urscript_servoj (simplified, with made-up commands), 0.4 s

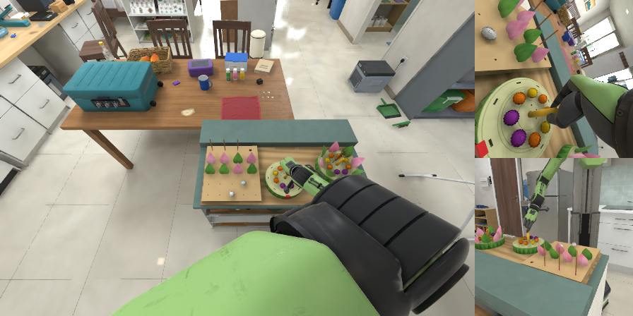R joints -24 37 94 -36 19, 345 -448 130, 0 -40 -92, 100 -1 0, 3, tips 15 34 124, 16 60 125, 7 45 62, -10 42 56. Torso joints 936. Base. Head -28 58. Camera 111 -33 896, 47 -25 -85, -47 -88 0
servoj([-0.4250, 0.6542, 1.6341, -0.6227, 0.3309])
rq_move(247)
set_thumb([0.015, 0.034, 0.124])
set_index([0.016, 0.060, 0.125])
set_middle([0.007, 0.045, 0.062])
set_ring([-0.010, 0.042, 0.056])
set_torso([0.936])
set_base([0.000, 0.000, 0.0000])
set_head([-0.4903, 1.0107])

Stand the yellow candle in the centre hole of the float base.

servoj([-0.4118, 0.6371, 1.5965, -0.5901, 0.3062])
rq_move(255)
set_thumb([0.016, 0.048, 0.119])
set_index([0.017, 0.048, 0.121])
set_base([0.000, 0.000, -0.0004])
